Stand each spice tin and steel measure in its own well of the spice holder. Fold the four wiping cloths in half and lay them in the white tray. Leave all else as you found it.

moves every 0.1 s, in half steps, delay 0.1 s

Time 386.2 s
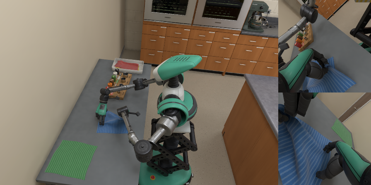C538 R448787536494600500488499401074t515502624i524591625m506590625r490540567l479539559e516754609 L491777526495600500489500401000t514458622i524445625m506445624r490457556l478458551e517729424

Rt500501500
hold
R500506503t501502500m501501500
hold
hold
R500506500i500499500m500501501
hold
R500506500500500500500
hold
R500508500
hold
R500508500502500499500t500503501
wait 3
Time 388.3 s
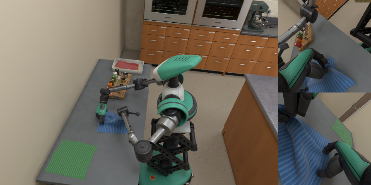C538 R448787536494600500488499401058t515507625i524580626m507581626r490540567l479539559e516754609 L491777526495600500489500401000t514458622i524445625m506445624r490457556l478458551e517729424

Rt500511500i500495500m500494500
Rt500505500i500495500
Rt501503500i499497500m500496499r500500499
R500508503t501508499i499494499m500494498r500500497l500500498
Rt501512499i499492499m500493498l500500497
Rt501512499m500494499r500500497
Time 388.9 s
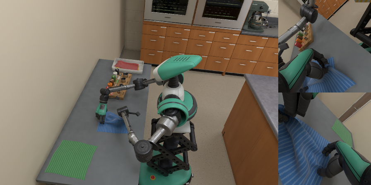C538 R448787536494600500488499401048t515511625i524577626m507573625r490540565l479539559e516754609 L491777526495600500489500401000t514458622i524445625m506445624r490457556l478458551e517729424

Rt501511499i500491499m500495500r500500497l501500497
Rt501510499i500492499m500495500r500500497
Rt501509499i500492499r500500497l500501498
Rt500505499m500497500r500500497l500500498
R501506502t500502500l500501498
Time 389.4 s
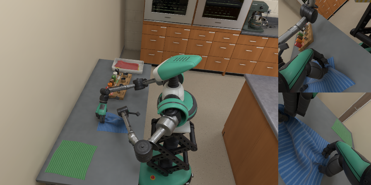C538 R448787536494600500488499401030t515522624i524570625m507565624r491540561l479539555e516754609 L491777526495600500489500401000t514458622i524445625m506445624r490457556l478458551e517729424

Rr499501499l500501499
R501508502t500499501i500496500m500500501r499502500l500501501
Rr500501502l500500502
Rr500500503l500499502
Ri500497500m500499500r500500503l500499502
Rl501499502
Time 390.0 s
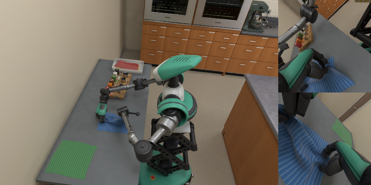C538 R448787535494600500488499401026t515523624i524566625m507563625r490541561l478540555e516754609 L491777526495600500489500401000t514458622i524445625m506445624r490457556l478458551e517729424

Ri500497500r500500502l501500502
Ri500497500m500499500
Rr500500502l500500501
Ri500497500l500500501 L501496502
Ri500496499 L501492502
Rt500501500l500500501 L501488504
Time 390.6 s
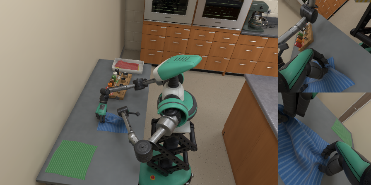C538 R448787535494600500488499401026t515523624i524566626m506562625r490541564l479539558e516754609 L491777526496600500489500401000t514458622i524445625m506445624r490457556l478458551e517729424

Rm500499500 L502486506
L504484505
L504484505
L502486503
L502488503
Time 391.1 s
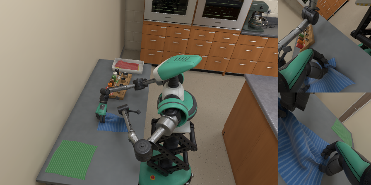C538 R448787535494600500488499401025t515523624i524565625m506561625r490541565l478539559e516754609 L491773527495600500489500401000t514458622i524445625m506445624r490457556l478458551e516728424

L502490503
L501492504
hold
hold
hold
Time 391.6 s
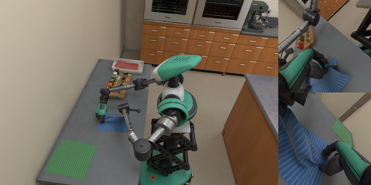C538 R448787535494600500488499401024t515523624i524565625m506561625r490541565l478539559e516754609 L492771528495600500488500401000t514458622i524445625m506445624r490457556l478458551e516728425

hold
hold
hold
hold
hold
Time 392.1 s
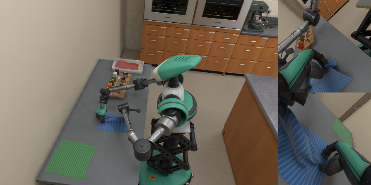C538 R448787535494600500488499401024t515523624i524565625m506561625r490541565l478539559e516754609 L492771528495600500489500401000t514458622i524445625m506445624r490457556l478458551e516728425

Rt500501500
Rt500506499i499495499m500498499
R501508504t501510498i499493499m500496499r500500497l501500497
Rt501512497i499492498m500495498
Rt501509498i499492498r500500497
Rt500505499i499492498m499497499r500500497l500500498
Rl500501498 L500500500
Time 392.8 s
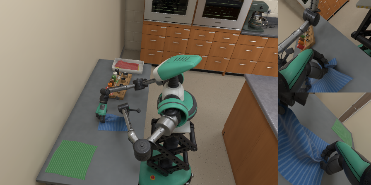C538 R448787535494600500488499401009t516535622i524561625m506556623r490541562l479539556e516754609 L492771528496600500489500401000t514458622i524445625m506445624r490457556l478458551e516728425

R499508506t500501500r500500497l500501498
Rt500498501i500496500m500500501r500501497l500501498
Rt500497501i500497500
Rt499496501m501500501r500501500
Rr500500502l500500501
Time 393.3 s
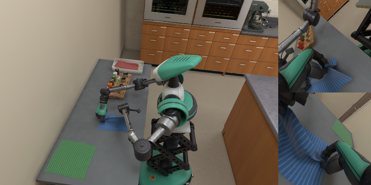C538 R448787535494600499488499401008t516533623i524558625m506555624r490541558l478541552e516754609 L492771528495600500489500401000t514458622i524445625m506445624r490457556l478458551e516728425

Rm500500501r500500503l500499502
Rt500498501i500498500r500499503l501499503
Rr500499503l501499503
hold
Rr500500502l500500502
hold
Rr500500502
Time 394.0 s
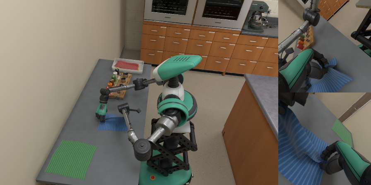C538 R448787535494600499488499401011t515530624i524558626m506555625r491541563l479540557e516754609 L492771528495600500489500401000t514458622i524445625m506445624r490457556l478458551e516728425

Rl500500501
hold
R500500500500500500500i499497499
R500502503t500505499i499495499m500497499
R501504504502500499500t501511497i499493498m500495498r499500498l500500498
R501504504t501516495i498491497m500493497r500500497
Rt501513496m500494497r500500497l501501498
R500504503r500500497l501501498
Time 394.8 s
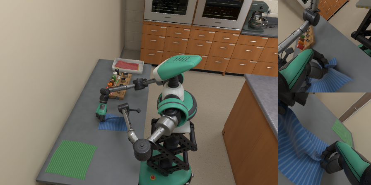C538 R448787536494600500488499401002t516536623i523554625m506552624r490540563l478540557e516754609 L492771528495600500489500401000t514458622i524445625m506445624r490457556l478458551e516728425

Rt501512496m499494497r500500497l501501498
Ri499492497l500500498
Rr500501497l500500498
Rt501512496m500493497l500500498
Rl500501498
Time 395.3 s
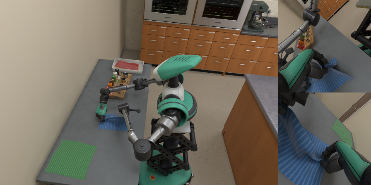C538 R448787536494600500488499401002t516536623i523554625m506552624r490541559l479541553e516754609 L492771528495600500489500401000t514458622i524445625m506445624r490457556l478458551e516728425

Rt501513496r499501498
Rm499493497l500501499
Rr500501499
Rr500501499
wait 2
R501496502 L500496500
R500486500 L501494502
R499472498501500502500 L501490502
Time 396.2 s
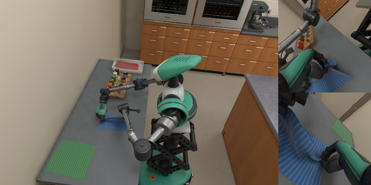C538 R448787536495600500488499401001t516536623i523553625m507552624r490543556l478542551e516754609 L492771528496600500489500401000t514458622i524445625m506445624r490457556l478458551e516728425

R499462496i498492498 L503486500
R499458496502500503500m499493497 L503482500
R499456496t501514495 L501482502
R499458498502500506500t501515495i498491497m499493497 L501480502500500497500
R499458498500500507500m499493497 L500478503
